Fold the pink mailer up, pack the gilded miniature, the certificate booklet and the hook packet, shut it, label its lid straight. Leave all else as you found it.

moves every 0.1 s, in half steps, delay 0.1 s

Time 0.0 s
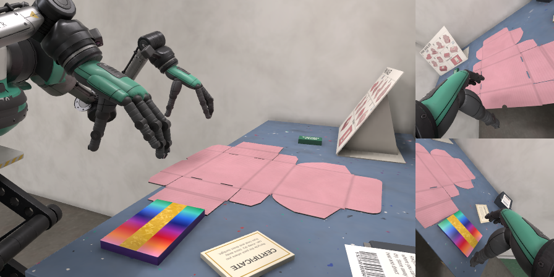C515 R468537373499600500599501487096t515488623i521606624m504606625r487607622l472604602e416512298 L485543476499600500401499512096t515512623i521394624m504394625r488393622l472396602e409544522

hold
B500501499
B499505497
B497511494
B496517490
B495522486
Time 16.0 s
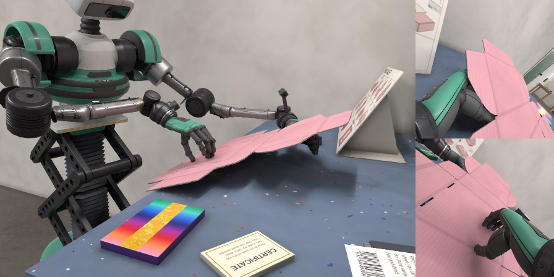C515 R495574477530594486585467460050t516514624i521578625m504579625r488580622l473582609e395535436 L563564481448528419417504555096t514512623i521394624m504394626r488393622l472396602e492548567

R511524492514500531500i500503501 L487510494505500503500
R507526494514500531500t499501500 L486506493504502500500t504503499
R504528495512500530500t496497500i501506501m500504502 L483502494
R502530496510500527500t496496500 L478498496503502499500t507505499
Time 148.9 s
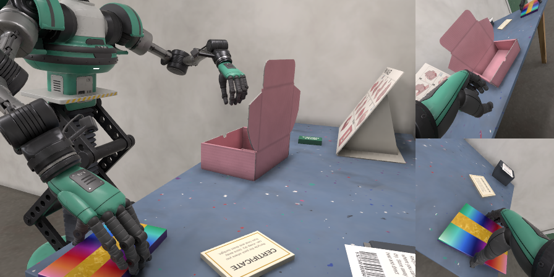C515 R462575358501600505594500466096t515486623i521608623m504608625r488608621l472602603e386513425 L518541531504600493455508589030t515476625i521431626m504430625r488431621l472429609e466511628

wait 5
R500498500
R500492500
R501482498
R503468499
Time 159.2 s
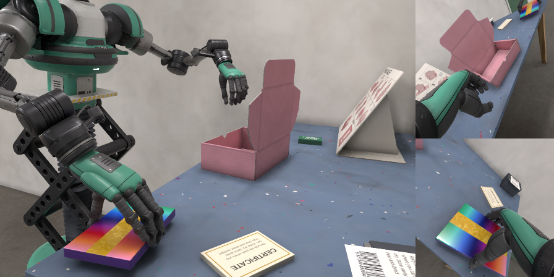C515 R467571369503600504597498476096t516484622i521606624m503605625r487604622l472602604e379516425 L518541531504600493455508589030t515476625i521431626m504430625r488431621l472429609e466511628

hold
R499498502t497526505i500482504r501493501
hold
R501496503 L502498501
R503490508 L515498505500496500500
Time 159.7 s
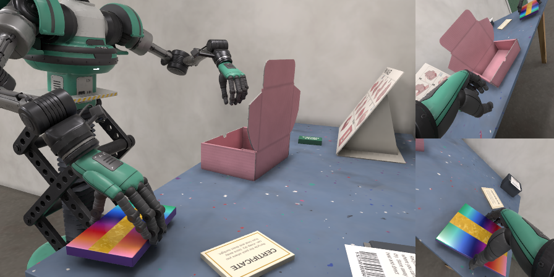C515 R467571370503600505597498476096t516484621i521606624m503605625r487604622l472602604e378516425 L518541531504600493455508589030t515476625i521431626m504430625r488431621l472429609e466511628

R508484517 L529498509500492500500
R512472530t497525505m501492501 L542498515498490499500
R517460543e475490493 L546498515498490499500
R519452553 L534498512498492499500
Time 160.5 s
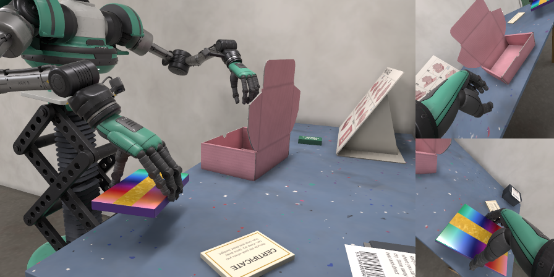C515 R473558385503600504597498476096t515483621i521605624m504605626r487604621l472602604e372514423 L529540535505600493447509585030t515476625i521431626m504430625r488431621l472429609e467511626

R525454560
R528460564500502500500
R533470571501504498500t499525505r500492502
R539482578501508498500
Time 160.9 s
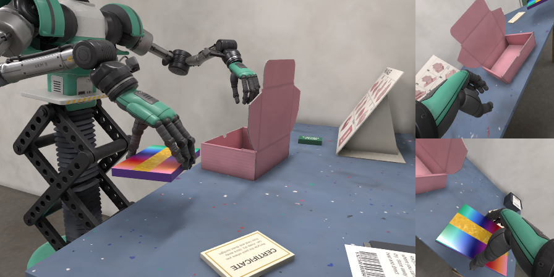C515 R478550396503600504597498476096t515483621i521605624m504604626r487604621l472602604e373513423 L529540534504600493447509584030t515476625i521431626m504430625r488431621l472429609e467511626

R542490584500510500500
R545492587500510500500
R546494590502508501500
R546496590502508501500
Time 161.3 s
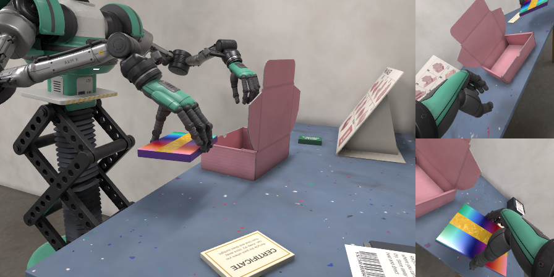C515 R487547415504600504595497469096t515483621i521605624m504604626r487604622l472602604e380517426 L529540534505600493447509584030t515476625i521431626m504430625r488431621l472429609e467511626

R547496588500510500500
R545496587500510500500
R544494589500510500500
R544496589500510500500
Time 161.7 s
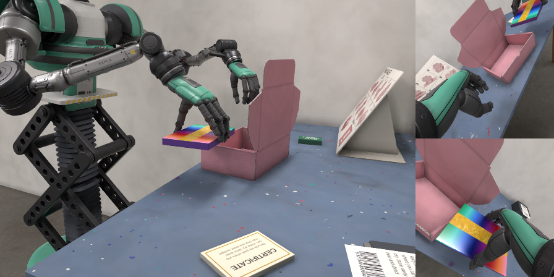C515 R497546434504600504593498462096t515483621i521605624m504604626r487604622l472602604e391521432 L529540534505600493447508584030t515476625i521431626m504430625r488431621l472429609e467511626

R547496588500510500500t500525506r501493502
R547496588500510500500
R546494590500510500500
R544498589500510500500t501532503i500488502m500492500r500500499l500499501
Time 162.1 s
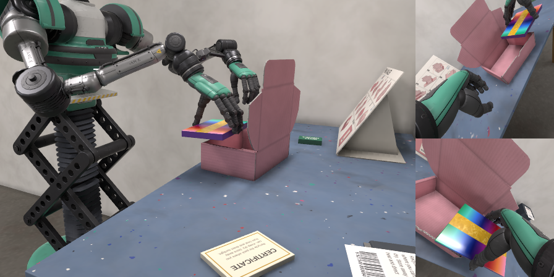C515 R508545452504600504589498455090t515493624i521597626m504600626r488600623l472602604e405523441 L529540534505600493447508584030t515476625i521431626m504430625r488431621l472429609e467511626

R545498587500510500500t500489498i500511498m500503499r499504498e558492551
R537500568500508500500
R518500533r500502499
hold
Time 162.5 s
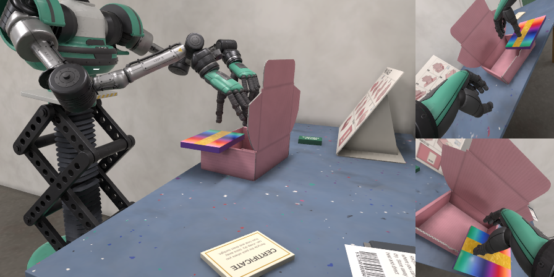C515 R516545469504600503586498450072t515508627i521593627m504597626r488600622l472600605e417522452 L529540535505600493447509584030t515476625i521431626m504430625r488431621l472429609e467511626

hold
R498500499
hold
hold
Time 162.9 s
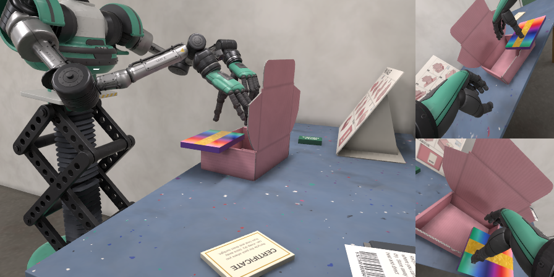C515 R517545471504600503586498449092t515493625i521601626m504600625r488601622l472600605e417522452 L529540534505600493447509584030t515476625i521431626m504430625r488431621l472429609e467511626

hold
R500498500
R498498499t500496499i500504499m500505500r500504500l500504498
R497500496t500490496i500509496m500510498r500510498l500507496
R493502492t500485493i500514493m500515494r500514495l500511493
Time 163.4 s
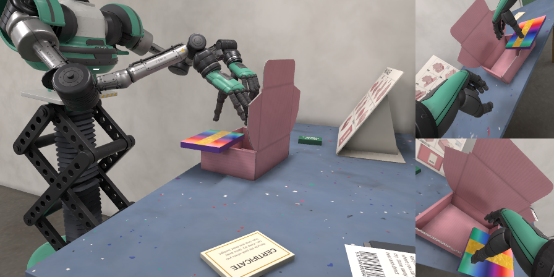C515 R517545471504600503586498449094t515493624i521601626m504601625r488602622l472600605e417522452 L529540534505600493447509584030t515476625i521431626m504430625r488431621l472429609e467511626

R485502489498498499500t500484491i500516490m500513492r500512494l500513490
R481502484498496499500t500489493i500514491m500512492r500508494
R478504481498496499500t498493495i501510492r500507495
R478504481498496499500t498496498i500503497
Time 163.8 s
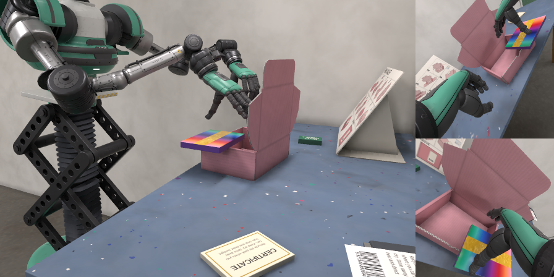C515 R515546469504600502587497450096t515475616i521617618m504617618r488617616l473612596e415523450 L529540535504600493447509584030t515476625i521431626m504430625r488431621l472429609e467511626

R479504479498496499500r500504498l499504497
R478504481t502500499
R478504481499496497500l499504497
R476504480l499503497
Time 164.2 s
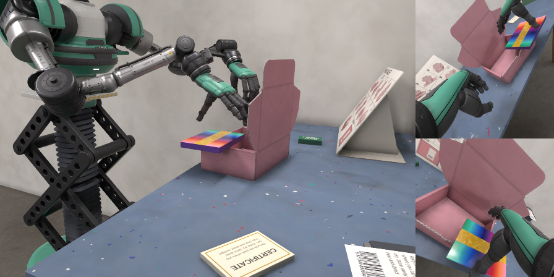C515 R510546464505600501588496452096t513472614i521621614m504621616r488622612l472615594e409525446 L529540534504600493447509584030t515476625i521431626m504430625r488431621l472429609e467511626

R478504481498496499500
R482506483
R486512487500498500500
R490518493500498500500
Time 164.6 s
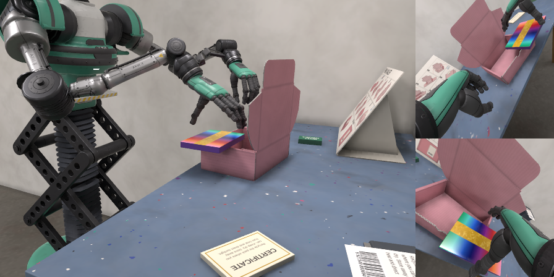C515 R506548460506600500589495455096t514473614i521621615m504621616r488622612l471618591e404526443 L529540534505600493447509584030t515476625i521431626m504430625r488431621l472429609e467511626

R495524496
R499526497
R500526500
R500524500
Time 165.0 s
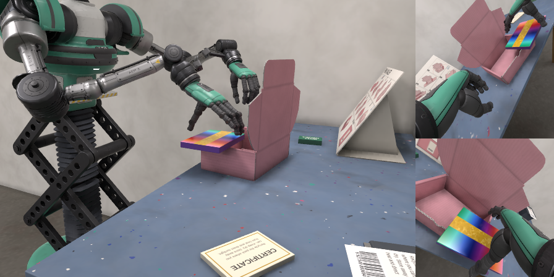C515 R504552459506600501589495455096t514473614i521621615m504621616r488622612l471618591e401527442 L529540534505600493447509584030t515476625i521431626m504430625r488431621l472429609e467511626

R500518500
R499512502
hold
R500500500
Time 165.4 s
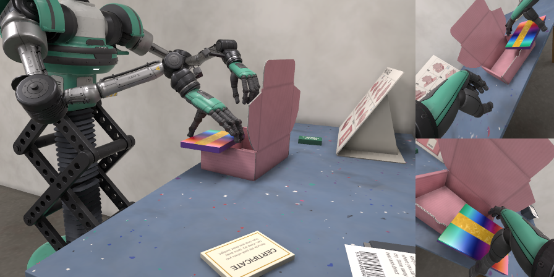C515 R504557459506600501589495455096t514473614i521621615m504621616r488622612l471618591e400528443 L529540534505600493447509584030t515476625i521431626m504430625r488431621l472429609e467511626

hold
hold
Rt501503502i500497502m500497502r500496503l500498502
Rt501509506i500492506m500491506r500490506l500493506
Rt501511507i500489508m500488508r500487508l500490508
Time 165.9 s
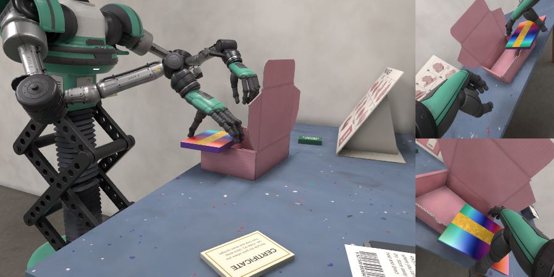C515 R504557459506600501589495455096t514474614i521620615m504621616r488621613l471618592e400529443 L529540534505600493447509584030t515476625i521431626m504430625r488431621l472429609e467511626

Ri500488507m500488507r500487507l500490508
Rt500506503m500488504r500489504l501490507
Rt500496498i500492503m500495502r500495501l501495503
Rt500494497i500499501m500502500r500499500l500496503
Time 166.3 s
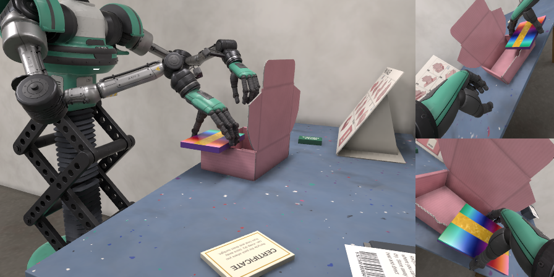C515 R504557459506600501589495455096t515482621i521608623m504606624r488606621l472605602e400528443 L529540534505600493447509584030t515476625i521431626m504430625r488431621l472429609e467511626

Rt500514505i500496502m500501500r500499500
Rt500524507i500492502m500498500r500497501l500499501
Rt500529507i500489503m500494501r500496501
Rt501525505i500487503r500495501
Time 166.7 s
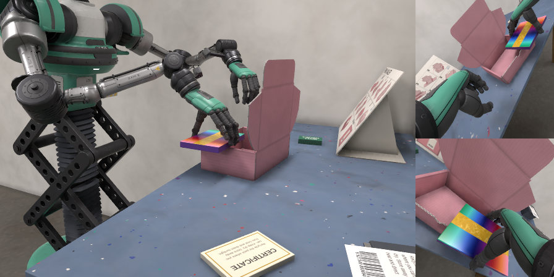C515 R504556459506600501589495455096t515483621i521608623m504607624r488606621l472602603e400528443 L529540535505600493447509584030t515476625i521431626m504430625r488431621l472429609e467511626

R501502498t500523505i500486504r500494502
hold
R501502498
Rt499523505r500495501
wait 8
Rt498522504r501495501
hold
hold
hold
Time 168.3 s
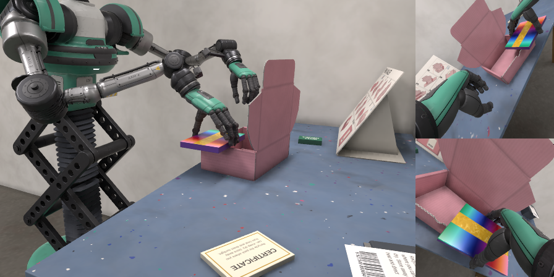C515 R504556459506600501589495455096t515485622i521608623m504607625r488606621l472602604e400528443 L529540535505600493447509584030t515476625i521431626m504430625r488431621l472429609e467511626

R503502499t498520504i500485504m500494501r500493502
R504500500
R508494502
R512490503
R519488507
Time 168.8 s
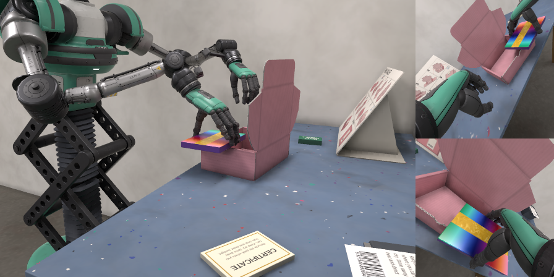C515 R505556459506600501589495455096t515485622i521608623m504607625r487606621l472602604e401528443 L529540534505600493447509584030t515476625i521431626m504430625r488431621l472429609e467511626

R525488514499502497500
R534490522501506498500t498519504i500485504r501494502
R541494526500506500500
R543496527500506500500
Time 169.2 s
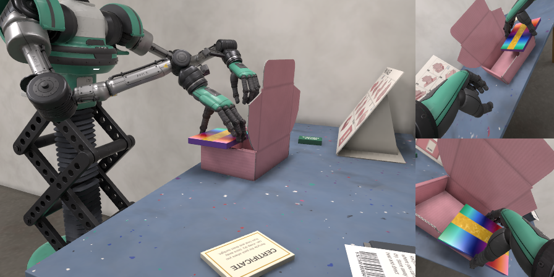C515 R510554462507600501588494454096t515485622i521608623m504607625r487606621l472602604e406527446 L529540534505600493447509584030t515476625i521431626m504430625r488431621l472429609e467511626

R543498527498508499500
R543498527498508499500e544482529
R543498527501506498500
R541500526501506498500
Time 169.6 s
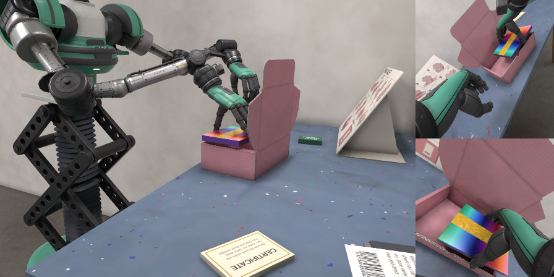C515 R520554468506600500586495449096t515485622i521607623m504607625r488606622l472602604e416525453 L529541534505600493447509584030t515476625i521431626m504430625r488431621l472429609e467511626

R536504526500506500500
R527514522
R517524517t498518504i499484504r500495501
R508534511
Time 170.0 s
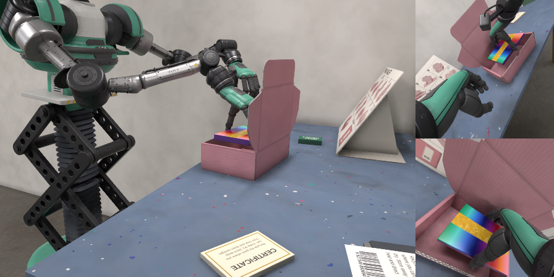C515 R527555472506600500584495446096t515485622i521607623m504607625r488606622l472602604e423522460 L529540534505600493447509584030t515476625i521431626m504430625r488431621l472429609e467511626

R504540506
R499544506
R496544503
R497538501
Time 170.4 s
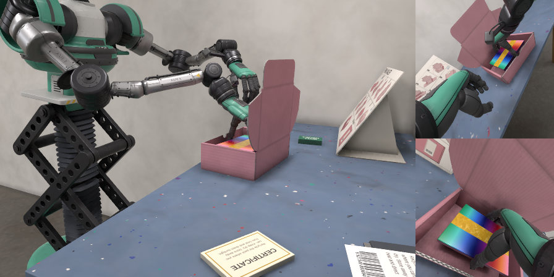C515 R529565475506600500584495446096t514484622i521607624m504606625r487606622l472602604e423523463 L529540534505600493447509584030t515476625i521431626m504430625r488431621l472429609e467511626

R497534501
R498528499
R498520499t500518504
R500512500
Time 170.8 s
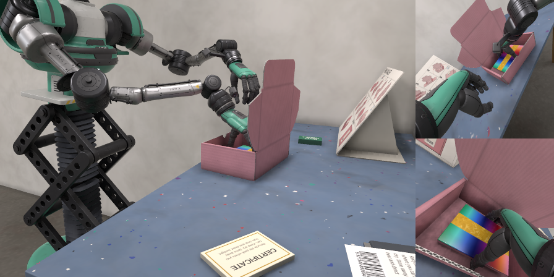C515 R528573475506600500584495446096t514484622i521607624m504606625r487606622l472602604e422525465 L529540534504600493447509584030t515476625i521431626m504430625r488431621l472429609e467511626

R500508500
hold
R499502502500502500500
hold
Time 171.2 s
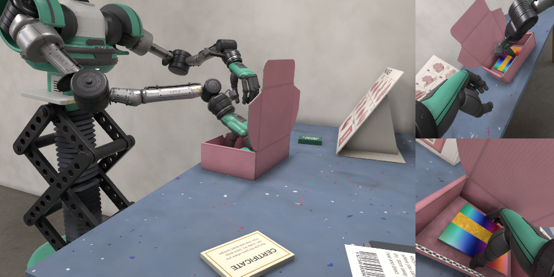C515 R528574475506600500584495446096t515484622i520607624m504606625r487606622l472602604e422526465 L529540535505600493447509584030t515476625i521431626m504430625r488431621l472429609e467511626

hold
Rt500513503i500488503m500496500r500496501
Rt500504501i500496501m500499500r500499500
Rt500499500i500501500m500501500r500501500
R500502500i500501499m500501499r500501500l500501499
Rt500498499i500501499m500502499r500502499l500502499
Rt500499500i500503498r500502499l500503498
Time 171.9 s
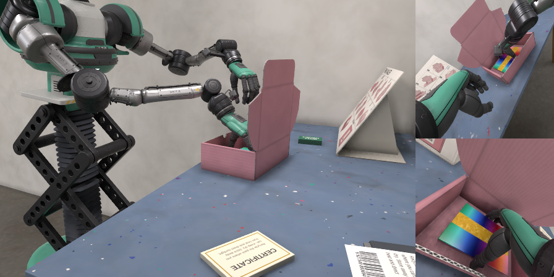C515 R528575475506600500584495445096t514482621i521610623m504608625r487608621l472602604e422526465 L529540534505600493447509584030t515476625i521431626m504430625r488431621l472429609e467511626

Rt500496499i500506496m500506497r500505497l500505497
Rt501494497i500510494r500505497
Rt501496497i501510492m500503498l500504497
Rt501498497i501509493l500504497
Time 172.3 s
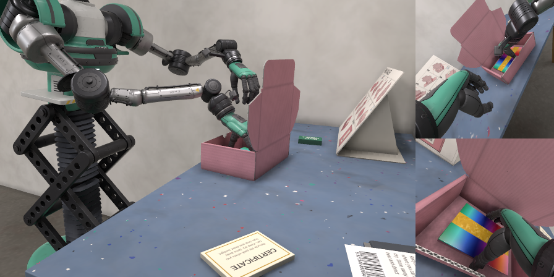C515 R528575475506600500584495445096t514479619i520612622m504613622r487612619l473605602e422526465 L529540535505600493447509584030t515476625i521431626m504430625r488431621l472429609e467511626

Rt499501498i501501498l499504497
Ri500495503
Rt500502501i500495503l498505496
Ri500498501
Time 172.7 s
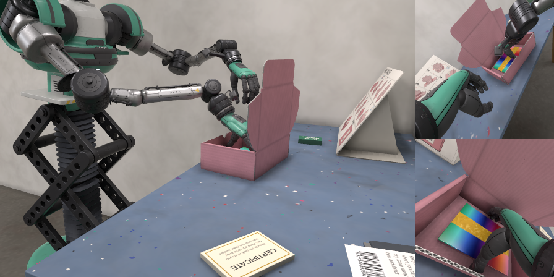C515 R528575475506600500584495445096t514479617i521617617m504613621r487614618l473606601e422526465 L529540535505600493447509584030t515476625i521431626m504430625r488431621l472429609e467511626

Rt501508504i500498500m500498501
Rt501514505i500495501m500496501
Rt500520505i500492503m500494501
Rm500496501r500496502l499500500
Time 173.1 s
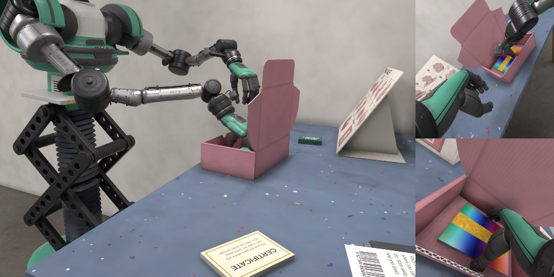C515 R528575475506600500584495445096t515484620i521612619m504611622r487614618l472607600e422526465 L529540535505600493447509584030t515476625i521431626m504430625r488431621l472429609e467511626

Rt500510502i500498501
Rt500507502r500496502l500499501
R501500498t500505502r500497502
R501492498t500504501i500499501
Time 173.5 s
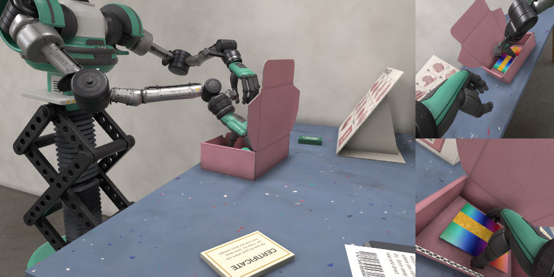C515 R528574475506600500584495445096t515488622i521610620m504610622r487610620l472605602e422526465 L529540535505600493447509584030t515476625i521431626m504430625r488431621l472429609e467511626

R500482500t500502500i500501500m500499500r500499500
R500468500t500499500i500502500r500499500
R500458500t499497499i500502499m500500501
R500446500t500498500l500499501e505486485
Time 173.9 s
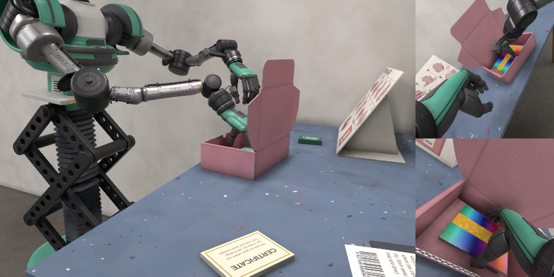C515 R529571475506600500584495445096t515488622i521612620m504610622r487610620l472606601e422525465 L529541534504600493447509584030t515476625i521431626m504430625r488431621l472429609e467511626

R497438501500498500500t500494498i500500501m500503499r500504498l500504497e506484483
R491432500500494500500i500500501e500486480
R484428501500490500500e494490475
R465428504502478501500i500499500
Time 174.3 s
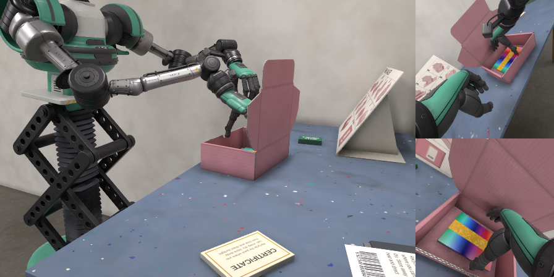C515 R528557475507600500585494448096t515482620i521613621m504612622r487612619l472609599e423522461 L529540535505600493447509584030t515476625i521431626m504430625r488431621l472429609e467511626

R452434504503468499500
R454448503503468499500
R466466502502476501500l500501500
R481484502
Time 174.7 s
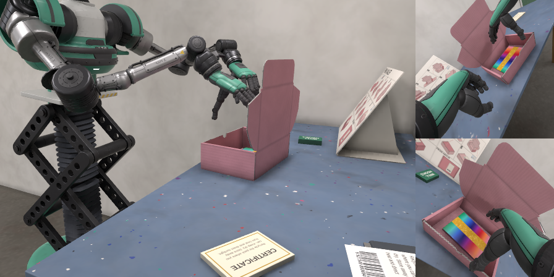C515 R520545475508600502593494464096t515481620i521612621m504612622r487613618l472610598e417523453 L529540534504600493447509584030t515476625i521431626m504430625r488431621l472429609e467511626

R493496501500496500500
R500500500500498500500
R500500500
R498498499
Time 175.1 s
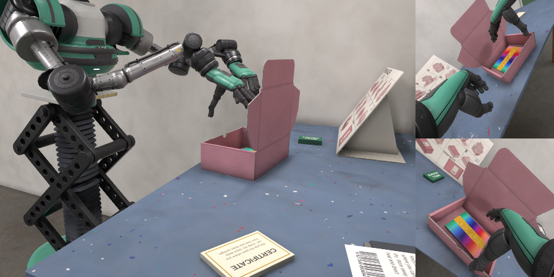C515 R518543476507600503595494469096t515481620i521612620m504613622r487613618l473609599e415523451 L529541535504600493447509584030t515476625i521431626m504430625r488431621l472429609e467511626

R486498496500498500500 L492498503
R469498490500494500500 L483498508500498500500
R442496482498488499500 L469498514
R421494474498484499500 L456498519500496500500
